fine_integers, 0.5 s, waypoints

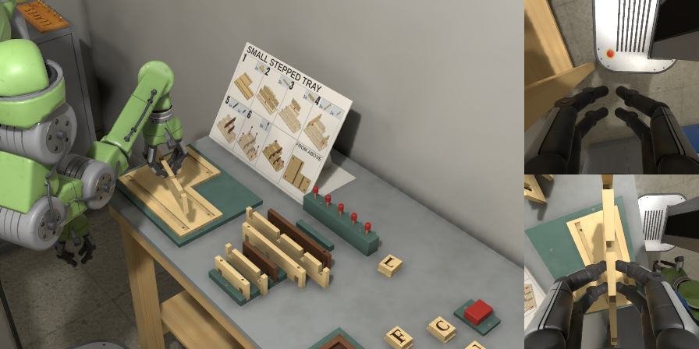R 378 73 944, 1 1 -100, -100 0 -1, 6, tips 18 -12 146, 18 11 146, -18 11 146, -18 -11 146. L 134 195 630, 0 0 -100, -100 0 0, 9, tips 18 13 147, 18 -12 146, -18 -12 147, -18 13 146. Base. Camera 27 -1282 1980, 33 72 -61, 91 -41 0
37849,7296,94443,-22158,22099,-35,629,1842,-1156,14582,1842,1073,14611,-1842,1105,14632,-1842,-1111,14630,13435,19463,63041,22243,-22181,3,939,1842,1297,14666,1842,-1242,14631,-1842,-1239,14657,-1842,1290,14644,0,0,0

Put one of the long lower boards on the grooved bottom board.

35302,9398,88322,-24848,19025,71,0,1842,365,13852,1842,-947,13589,-1842,-1164,13456,-1842,1231,13469,13422,19453,63051,22244,-22179,-13,962,1842,1291,14668,1842,-1275,14643,-1842,-1271,14668,-1842,1246,14699,0,9,1
